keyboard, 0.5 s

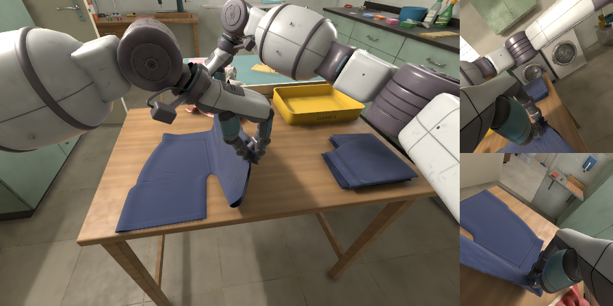R -47 341 616, 15 99 2, -97 15 -16, 0, tips 20 51 154, 30 61 154, 7 65 155. L 45 290 329, 18 98 6, -96 19 -22, 0, tips 21 -47 153, 31 -65 155, 3 -61 154. Base. Head -10 42. Camera 464, 0 67 74, 100 0 0

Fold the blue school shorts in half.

R> a38 r11 s8 i1 l3 L> a58 r17 s16 l3
